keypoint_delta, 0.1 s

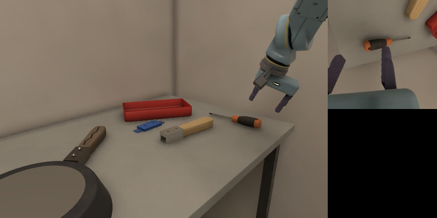R 259 165 613, -25 90 36, -87 -37 32, 66. Camera 293, 0 31 95, 100 1 0

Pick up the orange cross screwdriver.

R523509512463503486508479536
